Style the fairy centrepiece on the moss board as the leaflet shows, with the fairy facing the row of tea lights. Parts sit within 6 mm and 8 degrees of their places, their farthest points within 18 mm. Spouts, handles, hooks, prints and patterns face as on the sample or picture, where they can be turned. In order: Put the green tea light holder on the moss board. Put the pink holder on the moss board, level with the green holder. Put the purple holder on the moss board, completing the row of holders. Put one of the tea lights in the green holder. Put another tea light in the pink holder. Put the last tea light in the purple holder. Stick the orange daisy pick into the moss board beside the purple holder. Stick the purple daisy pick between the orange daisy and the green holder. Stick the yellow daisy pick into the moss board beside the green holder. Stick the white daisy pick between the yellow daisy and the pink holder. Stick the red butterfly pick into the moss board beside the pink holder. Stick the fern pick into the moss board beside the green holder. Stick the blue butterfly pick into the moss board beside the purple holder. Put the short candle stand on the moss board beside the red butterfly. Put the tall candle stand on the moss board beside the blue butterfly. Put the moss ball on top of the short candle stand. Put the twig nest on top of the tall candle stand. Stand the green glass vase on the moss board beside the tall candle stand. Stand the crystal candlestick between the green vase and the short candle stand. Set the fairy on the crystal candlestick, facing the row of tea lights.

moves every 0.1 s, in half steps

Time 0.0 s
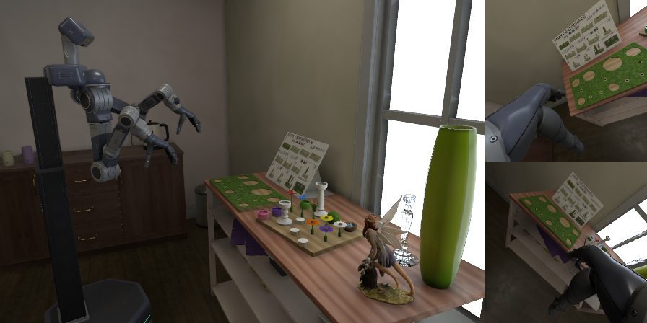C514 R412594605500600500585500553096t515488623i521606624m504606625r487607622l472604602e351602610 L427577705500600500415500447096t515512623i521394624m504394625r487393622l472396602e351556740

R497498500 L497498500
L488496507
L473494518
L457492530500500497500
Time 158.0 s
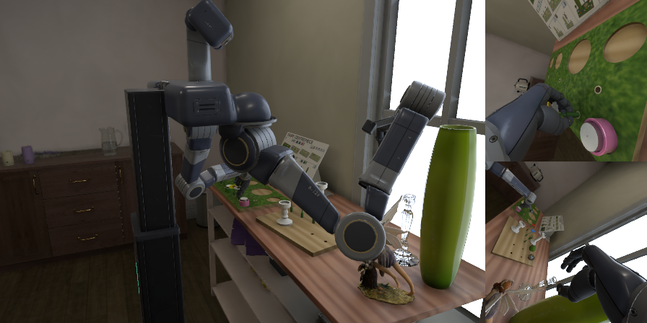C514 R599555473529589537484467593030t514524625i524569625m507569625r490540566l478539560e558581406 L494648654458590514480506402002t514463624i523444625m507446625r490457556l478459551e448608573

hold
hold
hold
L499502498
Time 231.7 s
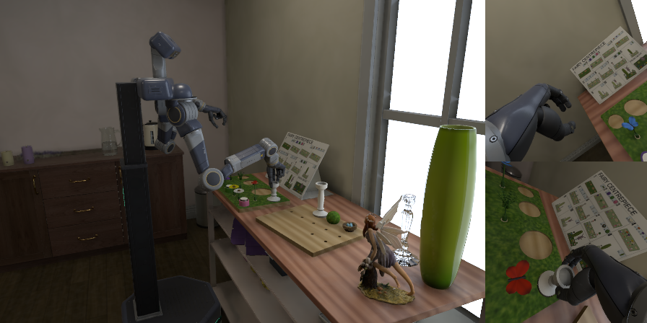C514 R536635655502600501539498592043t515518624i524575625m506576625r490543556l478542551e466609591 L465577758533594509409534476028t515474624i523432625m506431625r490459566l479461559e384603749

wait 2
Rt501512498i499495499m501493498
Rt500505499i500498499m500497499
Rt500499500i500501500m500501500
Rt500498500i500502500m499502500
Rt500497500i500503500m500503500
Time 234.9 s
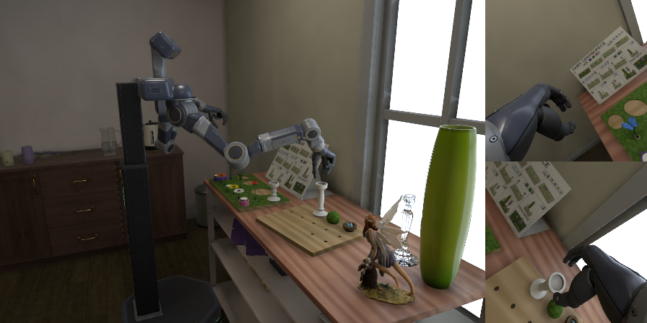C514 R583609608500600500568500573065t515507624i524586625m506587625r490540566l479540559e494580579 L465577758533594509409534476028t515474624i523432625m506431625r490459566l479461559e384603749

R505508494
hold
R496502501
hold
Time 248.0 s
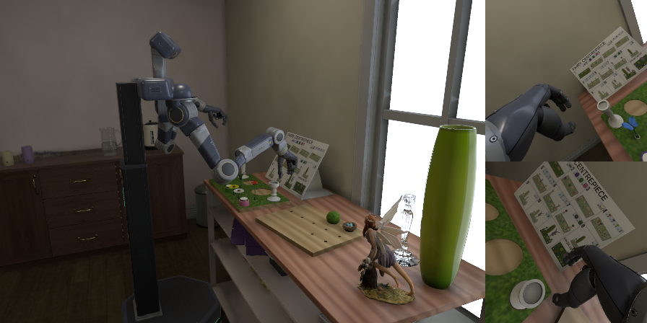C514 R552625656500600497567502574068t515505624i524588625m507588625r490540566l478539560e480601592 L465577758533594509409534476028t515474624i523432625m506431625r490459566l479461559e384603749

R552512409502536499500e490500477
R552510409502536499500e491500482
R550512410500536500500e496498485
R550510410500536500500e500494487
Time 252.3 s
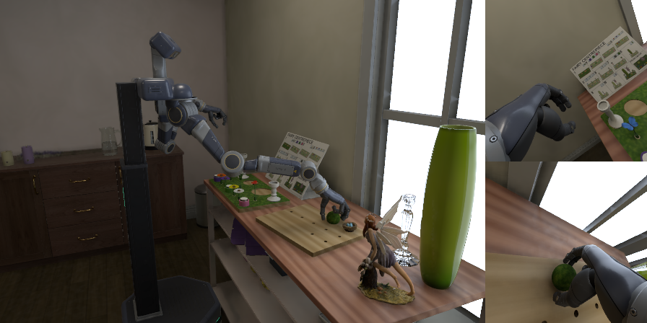C514 R593650587500600500600500503060t515509624i524584625m507584626r490540566l478539560e489591585 L465577758533594509409534476028t515474624i523432625m506431625r490459566l479461559e384603749

Rt500502500i500499500m500499500
Rt501505500i500499500m499499499r500501498l501501499
Rt501508499i500498500m499498499r500500497l501501497
R497496500
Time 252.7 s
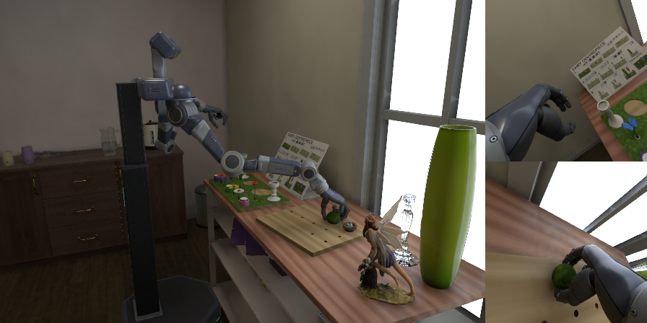C514 R592650587500600500600500503052t515514624i524580626m506581625r490540564l479540558e489591585 L465577758533594509409534476028t515474624i523432625m506431625r490459566l479461559e384603749

R497488500t500509499i499495499m500495499r500500497
R497476500i499494499r500500497l501500498
R498462501l501500498
R495452506r500500497l500500498
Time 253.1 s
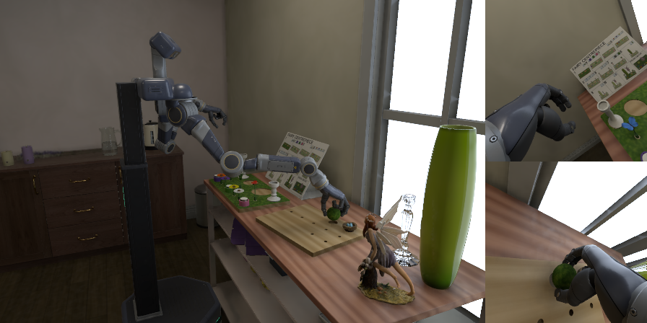C514 R592644587500600500600500503051t515514624i524580625m506580625r490540561l479540555e488591584 L465577758533594509409534476028t515474624i523432625m506431625r490459566l479461559e384603749

R485442516l500500498
R471438532500498500500
R455440554501492502500r500501497l500501498
R442448569500488503500
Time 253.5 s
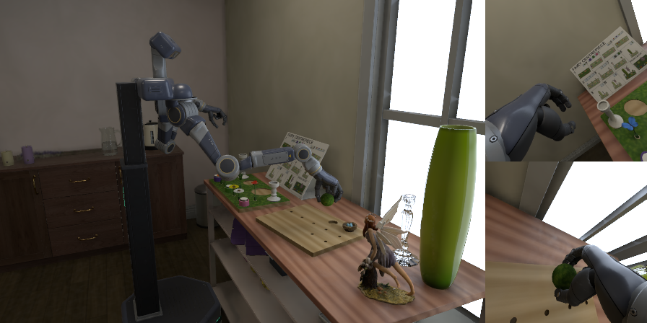C514 R585631596500600500600500506051t515514624i524580625m506580625r490540558l478540553e484594582 L465577758533594509409534476028t515474624i523432625m506431625r490459566l479461559e384603749

R433462578498486501500e468528501
R431472582500486500500r500501498l500501498e468528504
R430478583501486502500
R429482586501486502500
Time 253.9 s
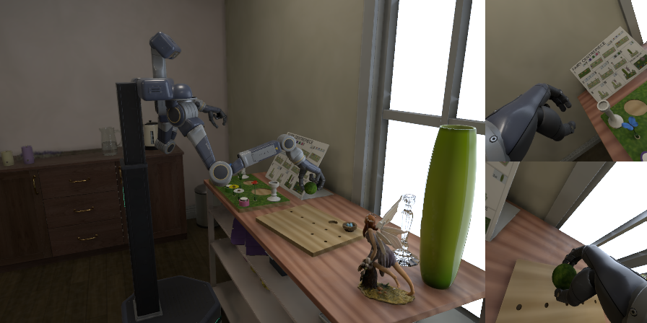C514 R570625614500600500599500516051t515514624i524580625m506580625r490541556l478542551e477601584 L465577758533594509409534476028t515474624i523432625m506431625r490459566l479461559e384603749

R429484586501486502500r499502499
R429484586501486502500
R428482584500484500500
R428484584500484500500e486512515
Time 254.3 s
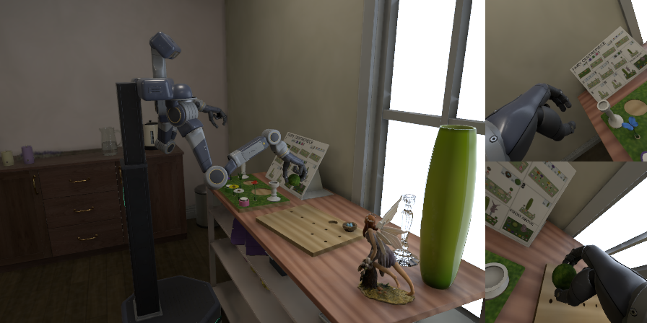C514 R555621633501600500596499527051t515514624i524580625m506580625r490543556l478542551e471606589 L465577758533594509409534476028t515474624i523432625m506431625r490459566l479461559e384603749

R430484583501486502500
R431484582501486502500
R440488573498488501500
R450494560500492503500
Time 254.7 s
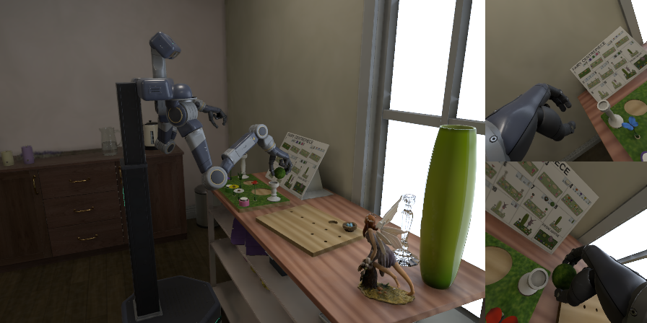C514 R541619650500600499593500536051t515514624i524580625m506580625r489543556l478542551e470608593 L465577758533594509409534476028t515474624i523432625m506431625r490459566l479461559e384603749

R462502543501496502500
R473508528
R485512514
R494510505
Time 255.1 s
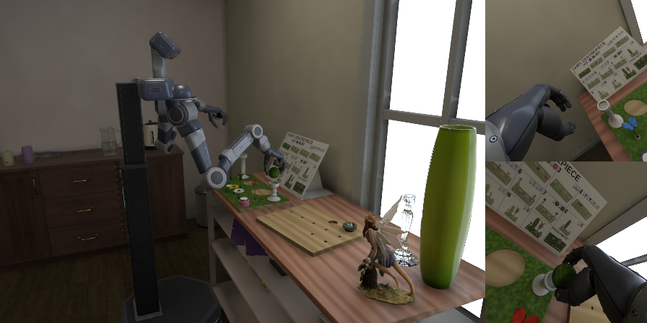C514 R536621655500600500593500537051t515514624i524580625m506580625r489543556l478542551e468610595 L465577758533594509409534476028t515474624i523432625m506431625r490459566l479461559e384603749

hold
hold
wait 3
Rt499508499
hold
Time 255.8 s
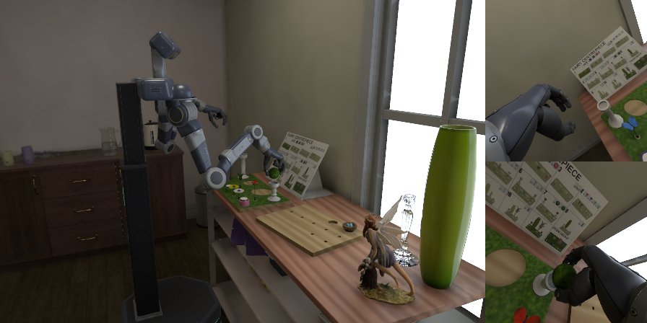C514 R536621656500600500593500537051t515514624i524580625m506580625r489543556l478542551e467610595 L465577758533594509409534476028t515474624i523432625m506431625r490459566l479461559e384603749

R500500497
hold
hold
hold
R497506500
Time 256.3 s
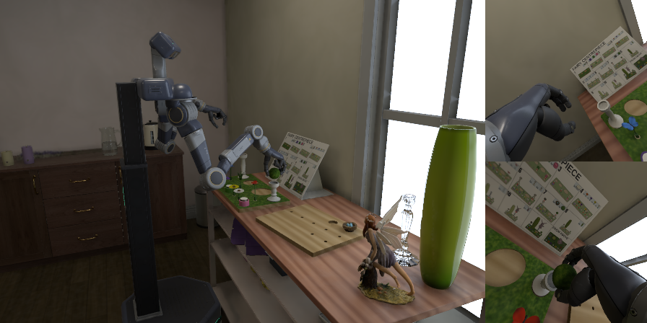C514 R536621655500600500593500537051t513514624i524579625m506580625r489543556l478542551e467610595 L465577758533594509409534476028t515474624i523432625m506431625r490459566l479461559e384603749

R497512500
R499516498
R499518498
R499518498e489502496
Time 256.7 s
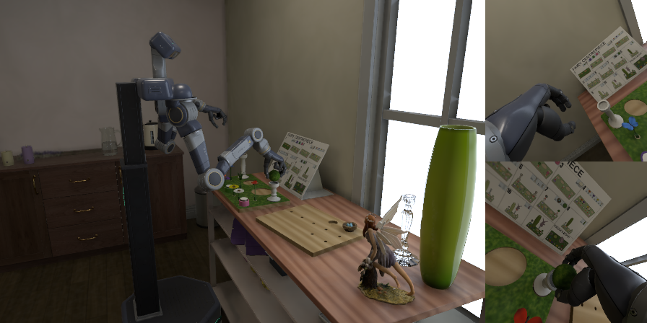C514 R536625656499600500593501537051t513514624i524579625m506580625r489543556l478542551e465611596 L465577758533594509409534476028t515474624i523432625m506431625r490459566l479461559e384603749

R499518498t501509499i500496500e492502496
R499514498
R497510500
hold
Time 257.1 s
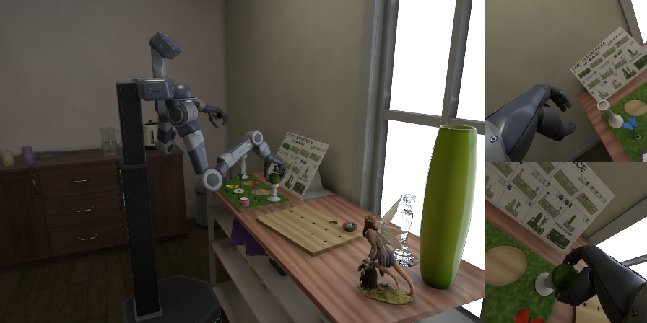C514 R536628656500600500593500537051t514514624i524580625m506580625r489543556l478542551e463612596 L465577758533594509409534476028t515474624i523432625m506431625r490459566l479461559e384603749

hold
hold
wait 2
Rt501504500i500498500m500498500
Rt501500500i500500501m500499500
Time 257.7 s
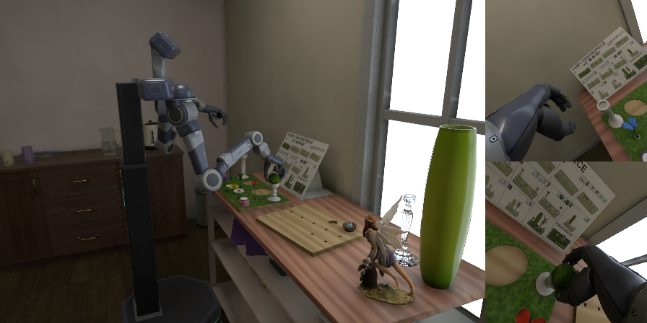C514 R536628656500600500593500537051t514514624i524580625m506581625r489543556l478542551e463612596 L465577758533594509409534476028t515474624i523432625m506431625r490459566l479461559e384603749

Rt500498500i500502500m500502500
Rt500497500i500503500m500503500
Rt499496500i500504499m500504500
Rt500493500i500507500m500507500r500499502l500499501
Rm500505500r501496503l501497503
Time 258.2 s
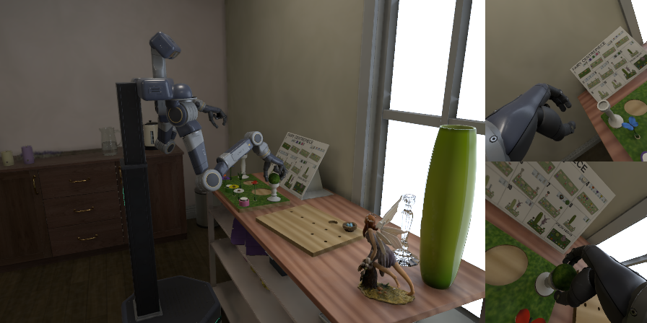C514 R536628656500600500593500537061t514509624i524585625m506585625r490543556l478541551e463612596 L465577758533594509409534476028t515474624i523432625m506431625r490459566l479461559e384603749

Rt501496500r500499505l501498505
Rr500499504
Rr500500507l500500503
R499492498l500501503
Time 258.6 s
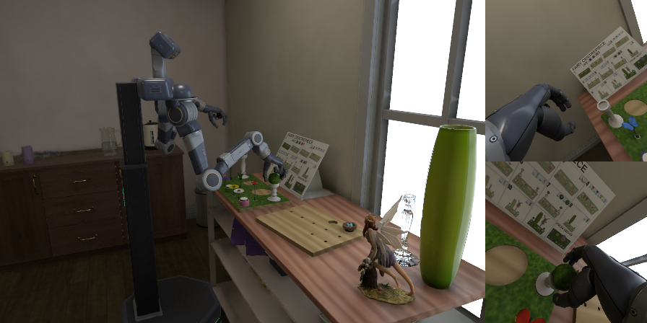C514 R536628656500600500593500537068t515505624i524588626m506588625r490541562l478539556e463612596 L465577758533594509409534476028t515474624i523432625m506431625r490459566l479461559e384603749

R499478498
R499460498l501500502
R499444498l500500501
R513446480502504499500l500500501
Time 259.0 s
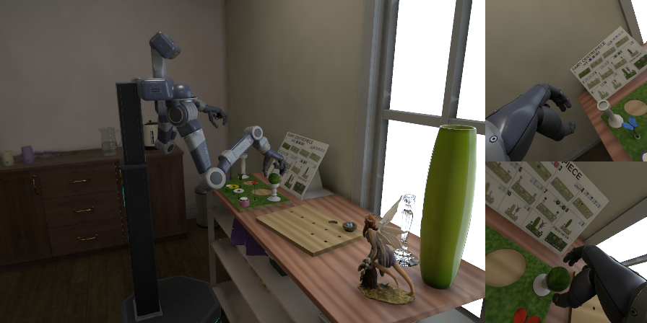C514 R536620656500600500593500537068t515505624i524588626m506588625r490540566l479540558e468609595 L465577758533594509409534476028t515474624i523432625m506431625r490459566l479461559e384603749

R536464448505510496500l500500501
R550484427508520494500
R552498426510528493500e485502484
R547506432511532492500l501499501e480506490
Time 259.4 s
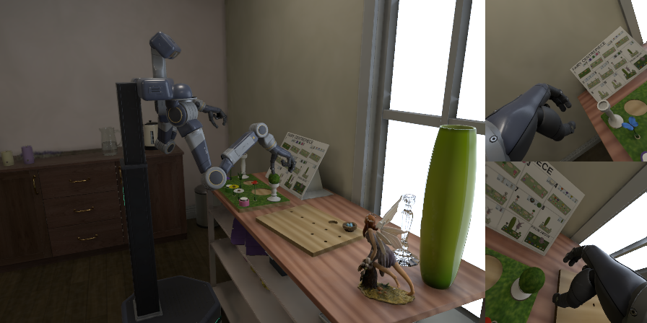C514 R546616643504600505597495524068t515505624i524588626m506588625r490540566l478540559e468608592 L465577758533594509409534476028t515474624i523432625m506431625r490459566l479461559e384603749

R542510436511534492500e478510497
R542510439513536490500e480508500
R542508439512536489500
R542508439510534490500
